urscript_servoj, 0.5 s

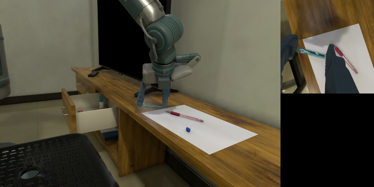R joints -5 78 58 39 51 53, 711 186 510, -5 49 -87, 97 24 8, 67. Torso joints 3. Camera 807 -428 704, -27 93 -26, 96 28 3
servoj([-0.0933, 1.3652, 1.0130, 0.6833, 0.8884, 0.9292])
rq_move(66)
set_torso([0.003])

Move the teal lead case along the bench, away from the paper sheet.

servoj([-0.1454, 1.5156, 0.7978, 0.6163, 1.2845, 0.5988])
rq_move(72)
